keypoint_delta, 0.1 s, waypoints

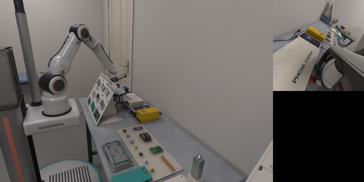R -101 558 1222, 7 100 6, 41 2 -91, 1, tips 24 51 154, 26 82 156, 9 64 89, -15 61 79, -31 60 72. Base. Camera 590, 1 33 94, 100 -4 0

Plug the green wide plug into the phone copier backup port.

R499499500499500494496500503t502508496i501491495m500499500r500500500l501500500 B500500500
